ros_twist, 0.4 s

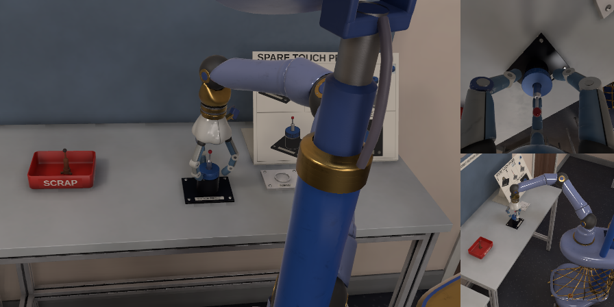R 577 -143 69, 0 1 -100, -99 12 0, 59, tips 0 -38 147, 33 19 146, -33 19 146. Camera -299 423 792, 68 -49 -54, -54 -84 8

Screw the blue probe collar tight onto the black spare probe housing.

twist: {linear: {x: 0.000, y: 0.000, z: 0.000}, angular: {x: 0.00, y: 0.00, z: -0.01}}
gripper: {position: 0.057}
thumb: {thumb_x: 0.000, thumb_y: 0.006, thumb_z: 0.000}
index: {index_x: -0.005, index_y: -0.003, index_z: 0.000}
middle: {middle_x: 0.004, middle_y: -0.002, middle_z: 0.000}
